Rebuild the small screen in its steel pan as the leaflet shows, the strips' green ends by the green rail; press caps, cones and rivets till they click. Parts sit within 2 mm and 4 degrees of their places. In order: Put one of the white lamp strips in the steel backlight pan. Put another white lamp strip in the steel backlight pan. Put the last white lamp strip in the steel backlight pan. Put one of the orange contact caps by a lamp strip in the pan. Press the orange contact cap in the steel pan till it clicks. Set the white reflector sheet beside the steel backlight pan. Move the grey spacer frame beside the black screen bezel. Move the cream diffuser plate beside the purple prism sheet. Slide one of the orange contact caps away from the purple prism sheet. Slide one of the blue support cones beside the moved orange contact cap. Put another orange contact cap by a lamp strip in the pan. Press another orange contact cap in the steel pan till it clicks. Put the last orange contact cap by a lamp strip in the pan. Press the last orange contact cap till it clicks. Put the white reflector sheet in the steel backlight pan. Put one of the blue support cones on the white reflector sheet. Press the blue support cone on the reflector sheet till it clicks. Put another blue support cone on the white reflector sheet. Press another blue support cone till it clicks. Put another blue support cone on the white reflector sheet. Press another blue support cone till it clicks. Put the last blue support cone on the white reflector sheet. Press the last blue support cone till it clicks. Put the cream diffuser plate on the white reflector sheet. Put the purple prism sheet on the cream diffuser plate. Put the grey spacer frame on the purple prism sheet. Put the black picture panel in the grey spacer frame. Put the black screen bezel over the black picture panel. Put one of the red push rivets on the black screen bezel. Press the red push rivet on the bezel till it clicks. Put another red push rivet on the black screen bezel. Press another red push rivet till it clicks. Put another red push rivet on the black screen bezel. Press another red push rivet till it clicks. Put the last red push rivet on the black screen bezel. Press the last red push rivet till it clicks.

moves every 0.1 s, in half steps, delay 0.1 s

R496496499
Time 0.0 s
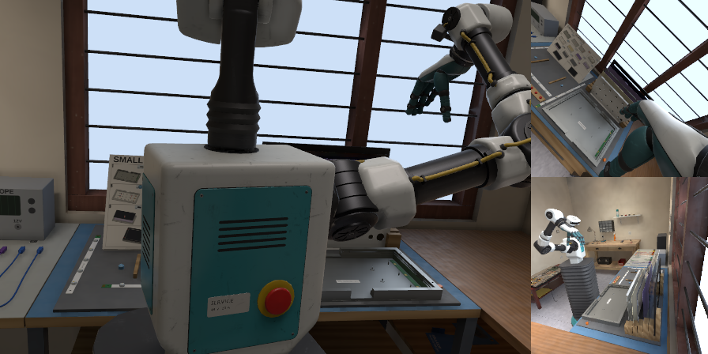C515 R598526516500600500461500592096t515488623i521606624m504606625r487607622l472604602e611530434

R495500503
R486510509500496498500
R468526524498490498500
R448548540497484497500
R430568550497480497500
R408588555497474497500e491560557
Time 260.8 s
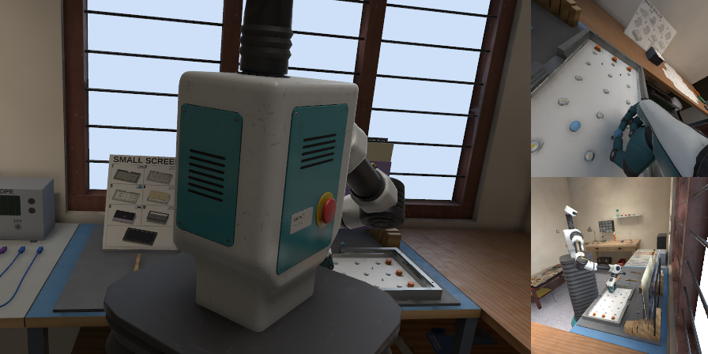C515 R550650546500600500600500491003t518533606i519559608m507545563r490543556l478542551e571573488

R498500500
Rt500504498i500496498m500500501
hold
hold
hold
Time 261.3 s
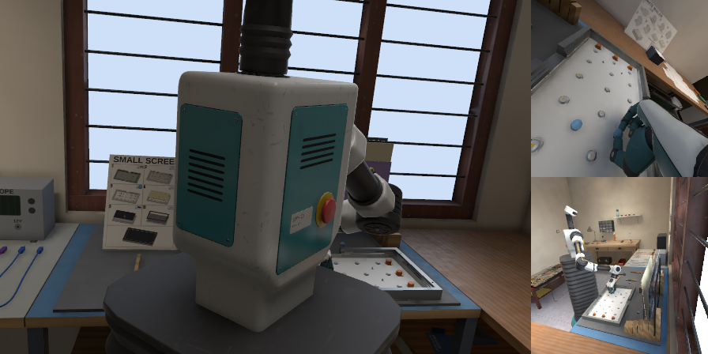C515 R550651546500600500600500491004t518533607i518559608m507545564r490543556l478542551e570576487

hold
R496498499
hold
hold
hold
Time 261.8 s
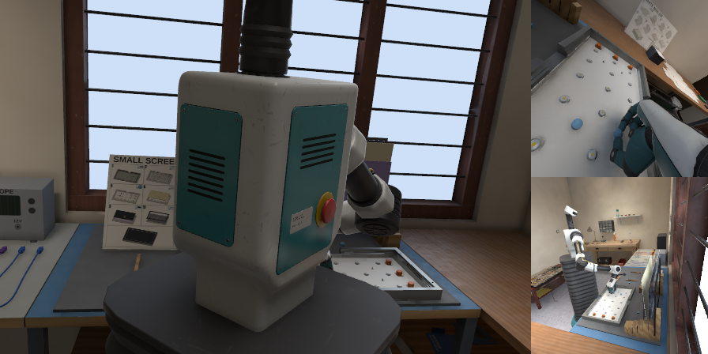C515 R549651546500600500600500491004t518533607i518559608m507545564r490543556l478542551e569577487

R497498497
R497498495
R497498495
hold
R498500498
R498504500
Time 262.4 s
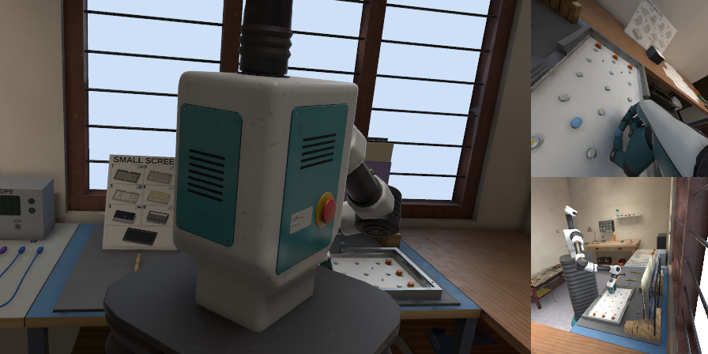C515 R549651546500600500600500491004t518533607i518559608m507545564r490543556l478542551e569577486

R498508500
R498508500
R498504498
hold
hold
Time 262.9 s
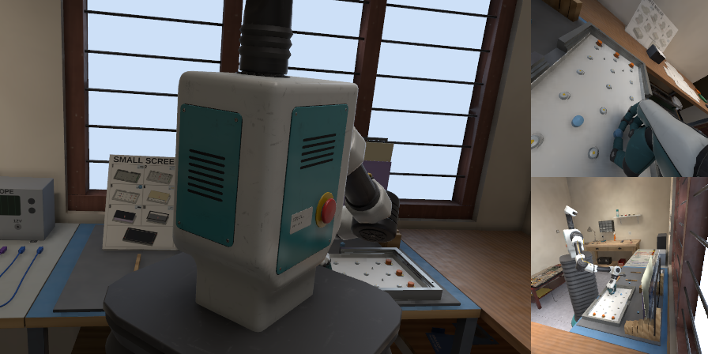C515 R549653546500600500600500491004t517533606i518559608m507545564r490543556l478542551e568580485

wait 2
Rt501506497i501493496r500500501l500500501
R500496498i501494497
Rt500502499i500498499r499500500l501500500
Rt500499500i500501500r500500499l500500499
Rt500496501i500503500
Ri500503500
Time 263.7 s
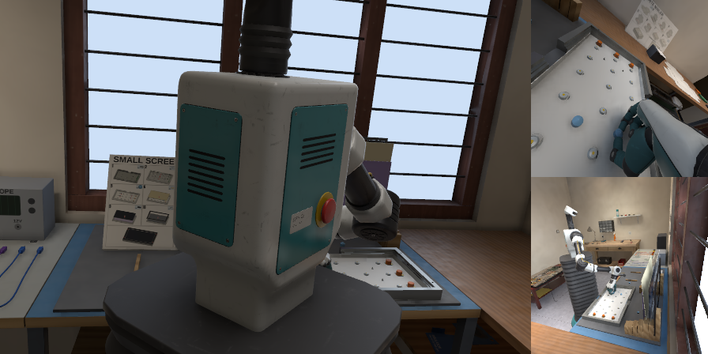C515 R549653546500600500600500491004t518533606i518559608m507545564r490543557l478542551e568579485

hold
R498494500t500500499i500502500m500499503r500499502l501498502
R498482502m500499507r500498506l501499503
R500470502m500499507l501498506
R500474500m500500506l500499504
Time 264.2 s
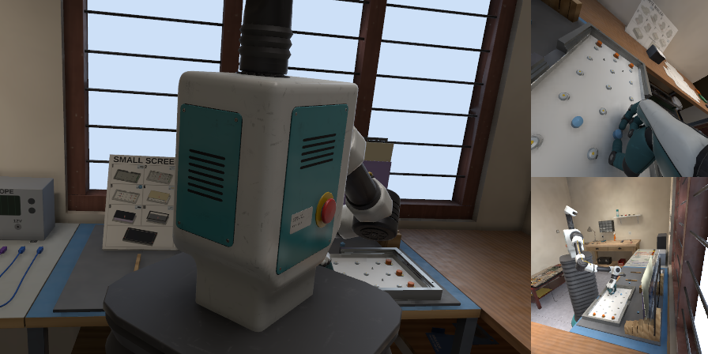C515 R549652546500600500600500491009t518530606i518563608m507544567r490541558l478540552e569578486

Rm500500504r500500502
Rr500500502l500500502
Rt500505500i500495500r500500504l501500503
hold
Ri500495500
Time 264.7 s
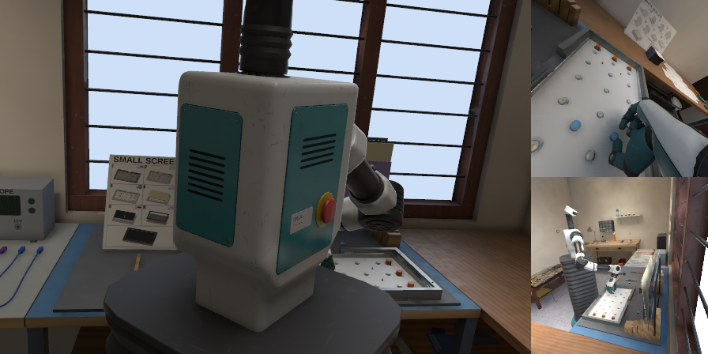C515 R550649546500600500600500491007t518531606i518562608m507543574r490540564l478539558e571575488

R498496500t500502500i501495500
Ri501495500
Rt500502500i501495500
Rt500503500i500495500
Rt500503500i500497500
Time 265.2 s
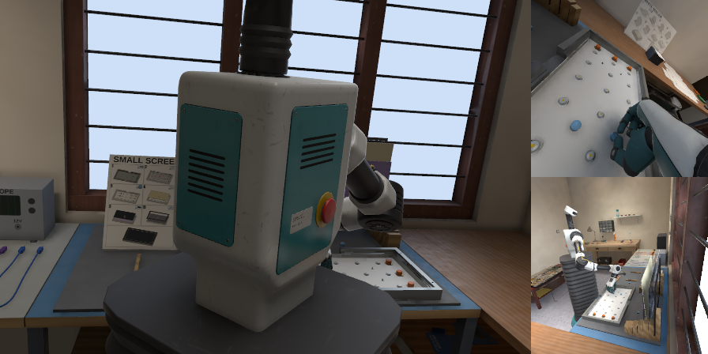C515 R550649546500600500600500491000t518536606i519554608m507543574r490541566l479539559e571575488

R498498498t500503500
R498504500t500504500
R498512500t500505500
R498514500t500501499i500498499
R501518496t501503498i501494497m500500499r500500499l500500499
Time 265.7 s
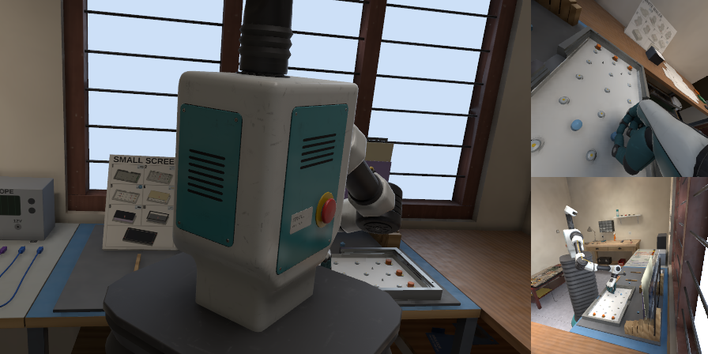C515 R549650546500600500600500491000t517540606i519552608m507544574r490541566l479539559e570576487

R501520496m500500498r500500498
R498518498500500502500i501495499l500500498
R498518500m500500498r500500498
hold
hold
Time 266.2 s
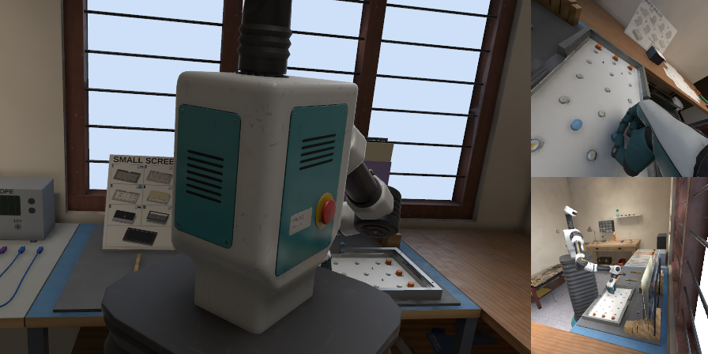C515 R550651546501600501600500491000t518538605i519552606m507544572r490540564l479539558e569578486

R498506500
R498494500t500503500i500496500
R498482500t500501500i500499500
R497468497t500499499i500502499
R490452498500496500500t500489501i499514500m500500502r500500501l500500501
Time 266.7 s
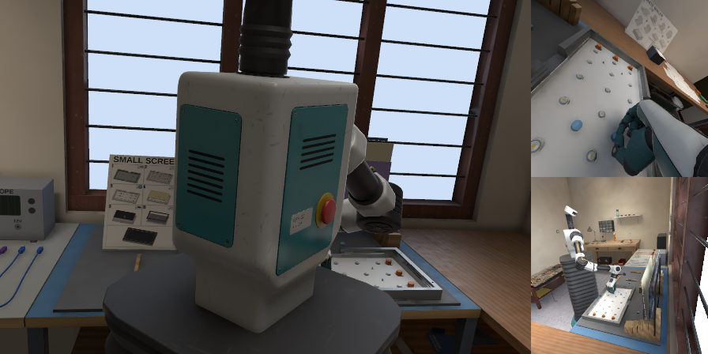C515 R550650546500600500600500491000t517539605i519551607m507544571r490540563l479539557e570575488

R482444500500492500500t500491501i498514501r500500502l500500502
R458450505500480500500t500492501m500500502
R438464511498470500500m500500502r500500502
R425482514498464500500
R423492516500462498500
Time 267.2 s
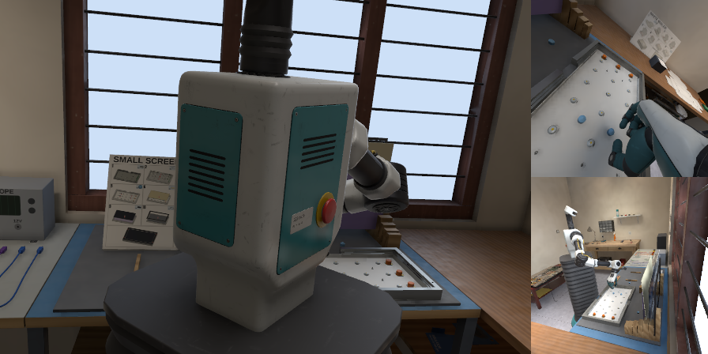C515 R542639548500600500600500504011t517529606i518565608m507544573r490540565l479539559e572568492

R423498514500462498500
R423498514500462500500
R423498514502462500500
R425498516502462500500
R425500514502462500500
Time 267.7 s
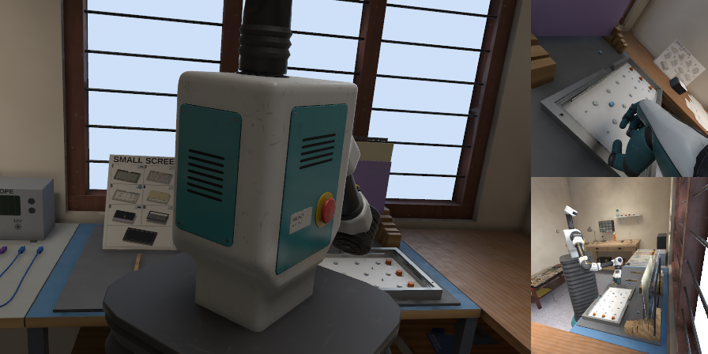C515 R525639551500600499594500533011t518528606i518566608m507543574r490540566l479539559e556589484

R425498514502462500500
R425498514502462500500
R425498516500462500500
R425502514500462500500
R425508514502464500500
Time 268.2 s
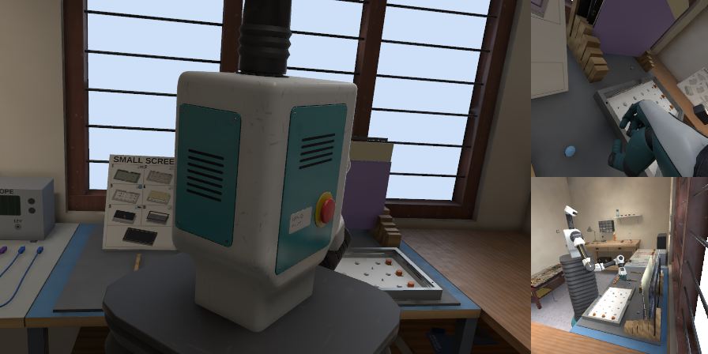C515 R505639556500600500576500565011t517528606i518566608m507543574r490540566l479539559e540598480

R434530512502468500500
R447550509502474500500
R469554503502484500500
R487542501
R500522500
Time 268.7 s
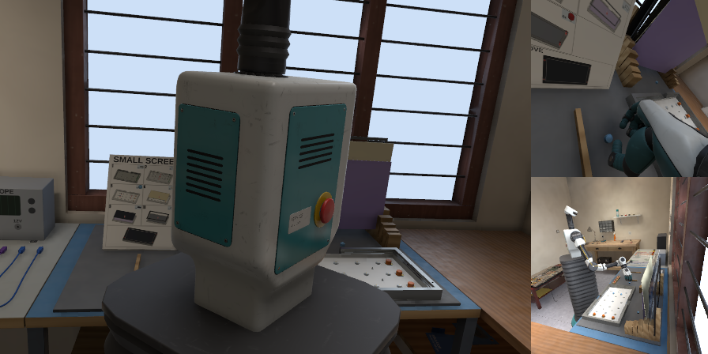C515 R490648559500600500558500582011t517528606i518566608m507543574r490540566l479539559e527602476

hold
R500498498500500500500
hold
hold
R499508496
R499518496
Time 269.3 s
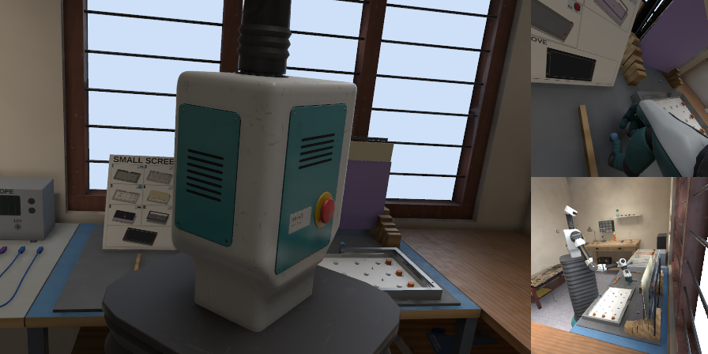C515 R490651559500600500557500582011t517528606i518566608m507543574r490540566l479539559e526602475

R499524496
R498518498
R498510498
hold
R498500498i500501500
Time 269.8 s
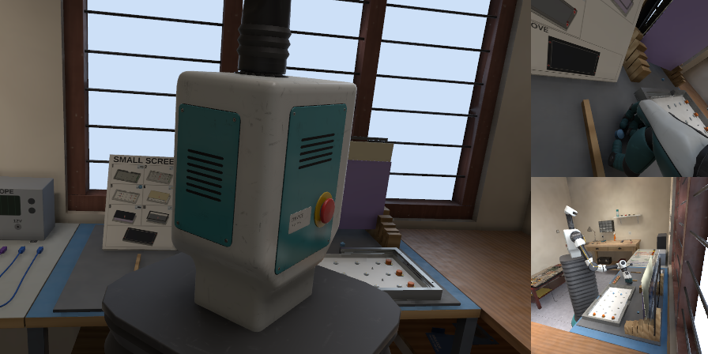C515 R490656559500600500558500582011t517528606i518565607m507543574r490540566l479539559e525603474

Rt500505500i500495500
hold
hold
Ri500496500
Ri500495500
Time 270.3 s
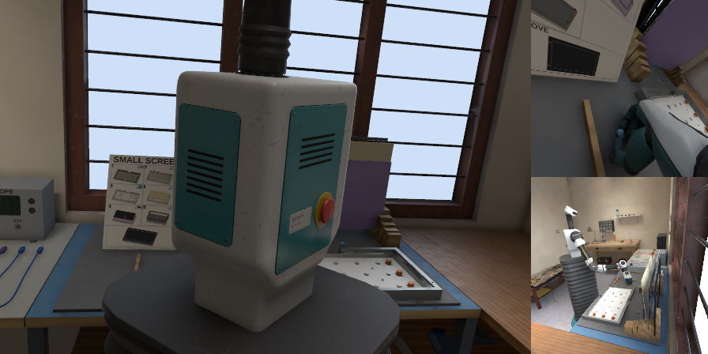C515 R490656559500600500558500582005t517532606i518562607m507543574r490540566l479539559e525603474

Rt500498500i500499500
Rt501502498i501496498m500500498r500500498l500500499
Rt501507496i501494496m500500497r500500497l501500497
Rt501508496i502493496m500500497
Rt500508497i501492497m500500497r500500497l501501497
